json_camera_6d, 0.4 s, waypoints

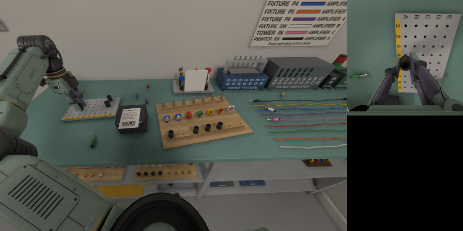R -439 -47 583, 0 72 70, -13 -69 71, 19. Base. Camera 451, 0 -71 -70
{"arm": {"position": [-0.439, -0.047, 0.583], "rotation": [-0.992, 0.090, -0.089, -0.126, -0.693, 0.709], "gripper": 0.019}, "base": [0.000, 0.000, 0.000]}

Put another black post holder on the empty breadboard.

{"arm": {"position": [-0.439, -0.044, 0.586], "rotation": [-0.992, 0.088, -0.090, -0.126, -0.695, 0.708], "gripper": 0.000}, "base": [0.000, 0.000, 0.000]}
